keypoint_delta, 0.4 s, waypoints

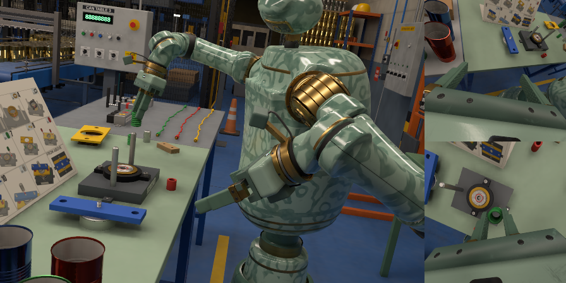R -185 273 1261, -27 95 -16, -50 1 87, 29. L 50 255 673, -67 59 45, 47 -14 87, 110. Base. Camera 470, 3 25 97, 99 -13 0

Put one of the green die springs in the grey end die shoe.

R493575501498501513509501495 L500500500 B500500500
